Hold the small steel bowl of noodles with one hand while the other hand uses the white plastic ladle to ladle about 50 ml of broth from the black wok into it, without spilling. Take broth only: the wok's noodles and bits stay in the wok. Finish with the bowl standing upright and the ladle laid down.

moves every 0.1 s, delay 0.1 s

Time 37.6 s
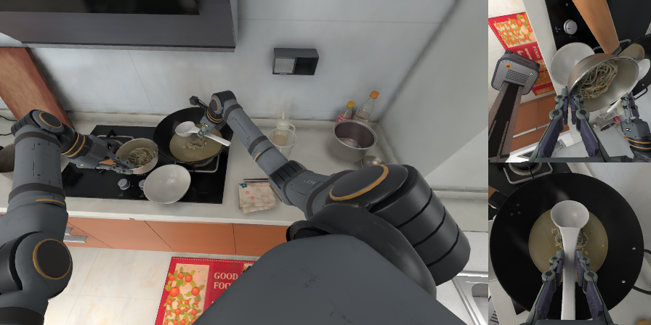C552 R456645403452582533550495586020e527608317 L406629345536591520516472595003e424576260

R507514498504501515500
R504513498506500514500
R502510498508500516500
R501505498511500519500
R501501498512500520500
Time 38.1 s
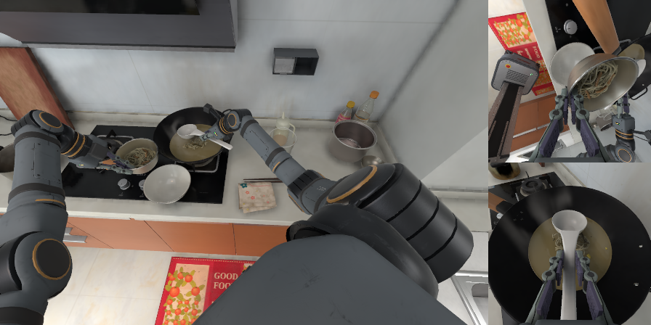C552 R458650403435566538551500586020e539612313 L406629345536591520516472595003e424576260

R502499498512500520500
R502496498510500517500
R500490499504500506500
R497485500497501495500
R489489500493501487500
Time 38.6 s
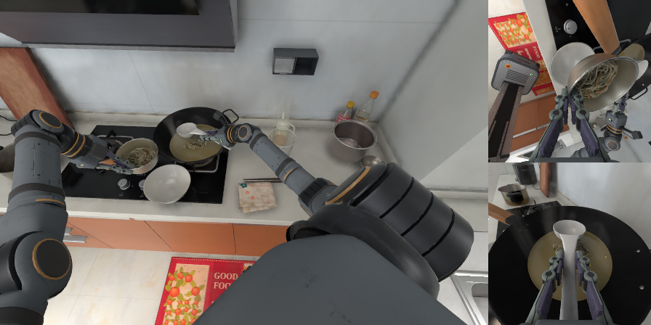C552 R458649403424546545551500586020e546614308 L406629345536591520516472595003e423576260

R481497501491501485500
R475505500493500488500
R476508499495500491500
R483507498
hold
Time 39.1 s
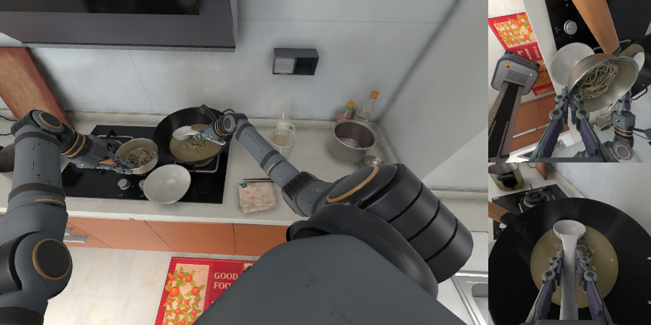C552 R451649404433562540551500586020e536613312 L406629345536591520516472595003e424576260

hold
hold
hold
hold
hold
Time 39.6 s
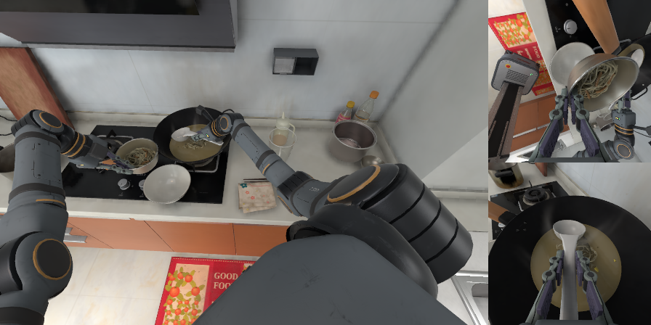C552 R449650404433563539551500586020e532613312 L406629345536591520516472595003e424576260

hold
R495500500501500501500
R490502501
R488505502
R490508501500500499500
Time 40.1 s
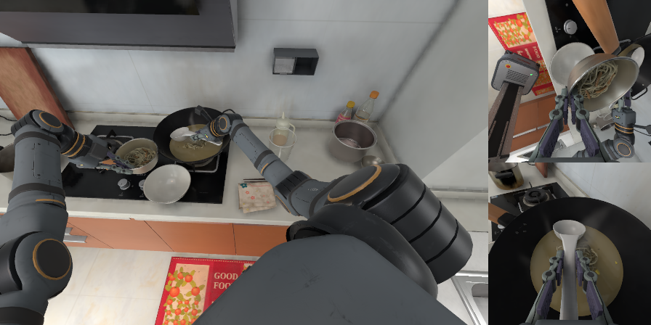C552 R447651404433563540551500586020e531612312 L406629345536591520516472595003e424576260

R496507499499500497500
R503505497497500495500
R509502496496500493500
R512500496495500491500
R513499495494500490500
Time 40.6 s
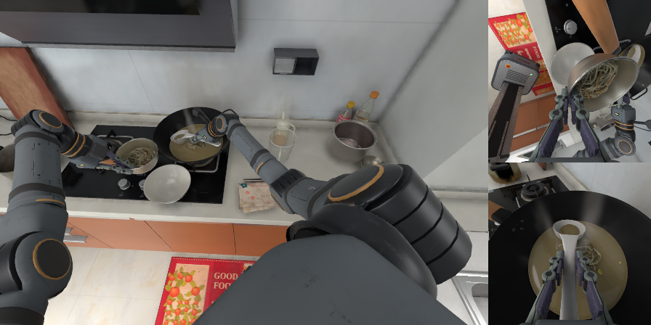C552 R447654404436567538551500586020e528611313 L406629345536591520516472595003e424576260

R513497495494500489500
R513497496494500489500
R512496496494501490500
hold
hold
